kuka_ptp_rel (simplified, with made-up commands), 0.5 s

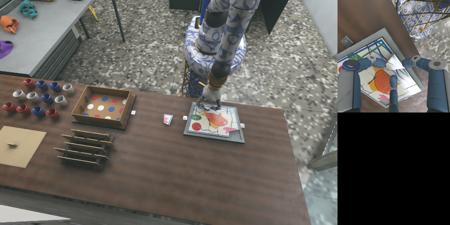R joints -11 34 -6 137 17 9 -126, 360 26 42, 0 -1 -100, -43 90 -1, 40, tips 0 -28 133, 25 14 132, -24 14 133. Torso joints 588. Base. Camera 873 -97 753, -52 -8 -85, -15 99 0

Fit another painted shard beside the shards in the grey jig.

PTP_REL {A1 -0.67, A2 -1.32, A3 -0.72, A4 0.20, A5 -0.37, A6 1.16, A7 0.40}
GRIP(40.1)
